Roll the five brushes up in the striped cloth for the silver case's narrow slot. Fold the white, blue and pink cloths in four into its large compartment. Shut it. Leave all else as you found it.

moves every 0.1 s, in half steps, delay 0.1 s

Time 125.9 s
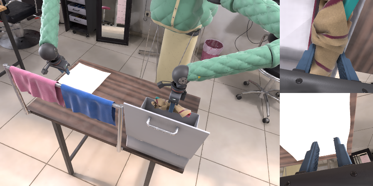C544 R410699492515590540406500535030e399584581 L562688424500600500535500594042e677580430

hold
hold
hold
hold
hold
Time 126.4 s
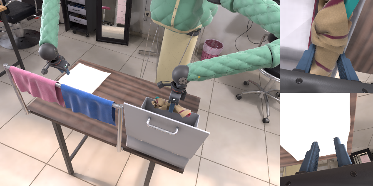C544 R410699492515590540406500535030e399584581 L562688424500600500535500594042e677580430

hold
hold
hold
hold
hold
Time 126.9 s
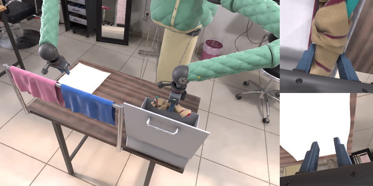C544 R410699492515590540406500535030e399584581 L562688424500600500535500594042e677580430

hold
hold
hold
hold
hold
